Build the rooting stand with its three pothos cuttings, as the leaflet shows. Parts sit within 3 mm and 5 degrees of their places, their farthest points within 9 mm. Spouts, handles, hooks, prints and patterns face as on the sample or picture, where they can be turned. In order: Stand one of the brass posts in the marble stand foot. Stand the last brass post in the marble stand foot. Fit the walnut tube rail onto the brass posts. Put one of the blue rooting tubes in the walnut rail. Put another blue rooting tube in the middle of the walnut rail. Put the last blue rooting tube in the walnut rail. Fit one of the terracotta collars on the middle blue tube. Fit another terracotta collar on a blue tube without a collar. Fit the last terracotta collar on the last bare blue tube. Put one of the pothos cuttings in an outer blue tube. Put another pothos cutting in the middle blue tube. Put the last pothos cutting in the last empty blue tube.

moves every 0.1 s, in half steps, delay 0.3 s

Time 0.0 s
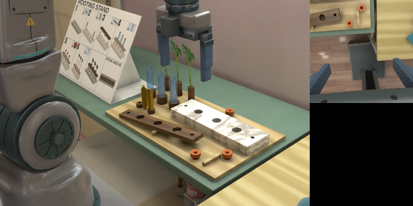C527 R515590452500600500566499425110e462486397

hold
R496500512500496500500
R490502531500492500500
R480510558500482500500
R473520583500474500460
R468528601500468500460
R466534607500464500460
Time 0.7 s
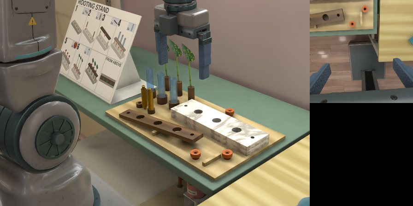C527 R513591456500600500568499427110e463486398

R464536606500460500467
R464536606503458500500
R464538606503458500500
R466540605503458500500
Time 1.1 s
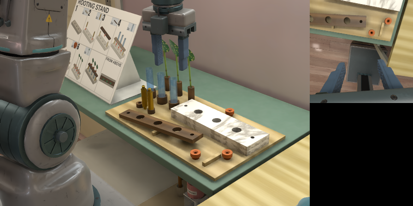C527 R506598479500600499586499448037e471491414

R466542605500458500500
R466542605500456500500
R465544603502456499500
R467546602503458500500
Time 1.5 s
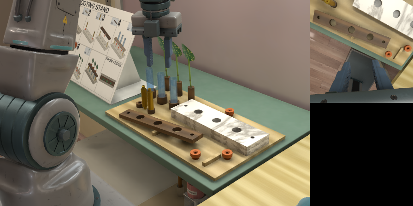C527 R500605498500600500596500472037e475496426

R467550599503460500500
R469556598501460502500
R470562592502462499500
R473568583502466499500
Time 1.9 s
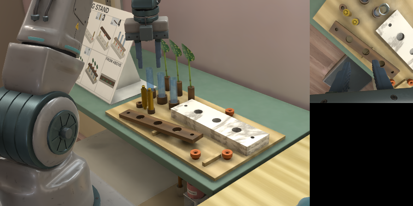C527 R492616522500600500600500506037e480511447

R479564561503474500500
R491554536501482502500
R498532514502490499500
R501514504502496499500
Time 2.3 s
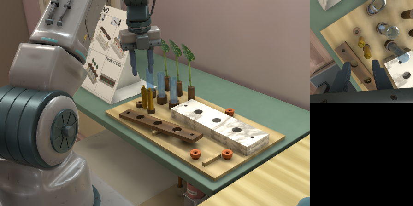C527 R487627537500600500596500528037e480523459

hold
hold
hold
hold
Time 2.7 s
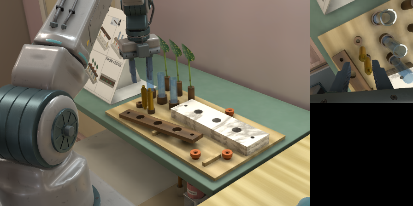C527 R486634541500600500594500534037e480530464

R500514503
R502530506
R502546506
R501552504
R500548500
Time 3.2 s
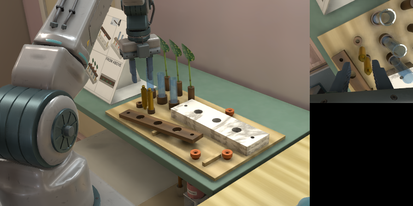C527 R486634541500600501594500534037e481531464

R500536500
R500518500
R500506500
hold
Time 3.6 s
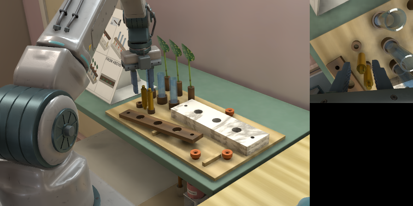C527 R486645542500600500594500534037e481538468

hold
R500500500500500500463
hold
hold
hold
